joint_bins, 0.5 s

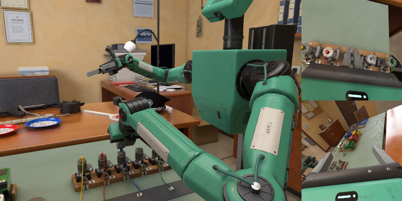R joints 2 79 13 126 -81 30 9, 553 -332 1086, 76 62 -19, 56 -77 -31, 110. L joints 54 41 -59 121 -103 65 -11, 499 32 854, 12 -67 -73, -98 -18 0, 6. Torso joints 518. Camera 606 817 1169, -26 -95 -20, -96 27 0

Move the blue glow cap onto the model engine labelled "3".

128 128 127 128 128 128 128 255 125 128 126 127 125 126 126 1 128
